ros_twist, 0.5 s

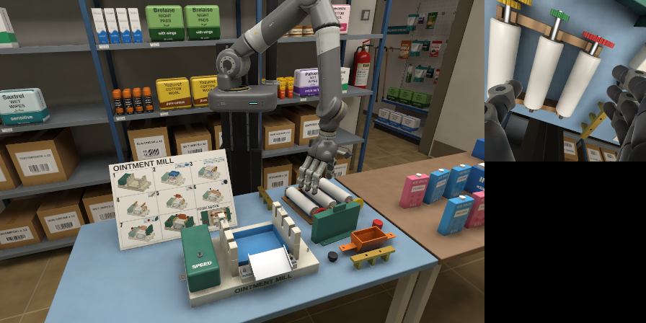R 311 359 144, 2 -6 -100, 76 -65 6, 123, tips 0 -75 176, 30 73 178, 0 72 178, -30 72 178. Base. Camera 1247 193 664, -89 -13 -43, -13 99 -3

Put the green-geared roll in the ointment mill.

twist: {linear: {x: -0.090, y: 0.038, z: -0.055}, angular: {x: 0.01, y: -0.06, z: -0.59}}
gripper: {position: 0.124}
thumb: {thumb_x: 0.000, thumb_y: 0.000, thumb_z: 0.000}
index: {index_x: 0.000, index_y: 0.000, index_z: 0.000}
middle: {middle_x: 0.000, middle_y: 0.000, middle_z: 0.000}
ring: {ring_x: 0.000, ring_y: 0.000, ring_z: 0.000}
cmd_vel: {linear: {x: 0.000, y: 0.000}, angular: {z: 0.000}}
